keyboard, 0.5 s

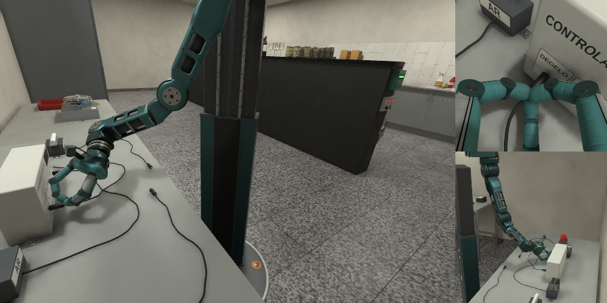R -408 372 452, -32 62 -71, -80 23 56, 0, tips 0 -10 137, 5 3 134, -9 5 137. Base. Camera 421, 2 41 91, 100 -5 0

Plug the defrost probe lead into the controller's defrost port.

> a9 r2 s7 z7 thumb 0 1 0
